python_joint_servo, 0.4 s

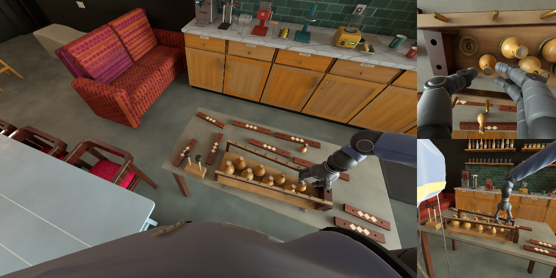R joints 85 81 -121 123 -58 -21 56, 445 -515 125, 1 -1 -100, 32 95 0, 33, tips 0 -29 177, 15 26 178, -15 27 178. Torso joints 888. Base. Camera 127 -6 933, 57 4 -82, 5 -100 -1
arm.servo_j([1.481, 1.406, -2.120, 2.148, -1.015, -0.364, 0.975])
arm.gripper.move(0.033)
arm.move_thumb(0.000, -0.029, 0.177)
arm.move_index(0.015, 0.026, 0.178)
arm.move_middle(-0.015, 0.027, 0.178)
torso.move(0.888)
base.move(0.000, 0.000, 0.000)

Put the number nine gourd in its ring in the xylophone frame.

arm.servo_j([1.585, 1.472, -1.995, 2.232, -1.237, -0.266, 1.047])
arm.move_index(0.015, 0.027, 0.178)
